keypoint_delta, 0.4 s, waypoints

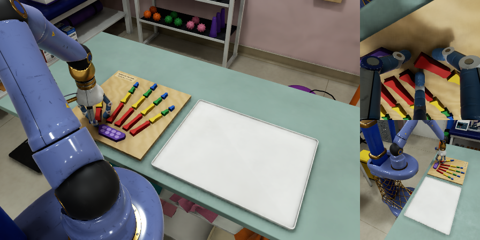R -295 712 723, 0 100 0, -10 0 100, 40, tips 0 -25 147, 26 15 147, -26 15 147. Base. Camera 741, 0 71 71, 100 1 0

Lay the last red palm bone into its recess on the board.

R495475500499500508501500492t500502499i496497499m504498499 B500501500
